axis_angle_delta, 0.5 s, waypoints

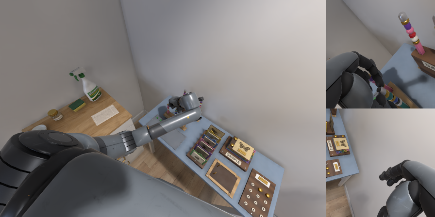R 254 -682 1361, -26 -12 -96, 93 24 -28, 96, tips 17 -13 122, 29 106 123, 6 107 125, -18 107 121. L 570 116 959, 0 1 -100, -60 -80 0, 3, tips 17 -32 108, 25 -60 109, 6 -44 75, -13 -40 66. Base. Head 22 53. Camera 119 27 1559, 56 23 -80, 37 -93 0

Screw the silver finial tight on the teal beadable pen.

right position: 0.0 0.1 0.0; rotation: 0.11 -0.99 0.09 0.4; thumb: 0.0 0.0 0.0; index: 0.0 0.0 0.0; middle: 0.0 0.0 0.0; ring: 0.0 0.0 0.0
left position: -0.1 0.2 0.0; rotation: -0.01 0.00 -1.00 3.8; gripper: 0.0; thumb: 0.1 -0.4 -0.3; index: 0.0 0.7 -0.3; middle: 0.0 0.0 -0.3; ring: 0.0 0.0 -0.3
base: 0.0 0.0 0.0
head: -0.1 0.0
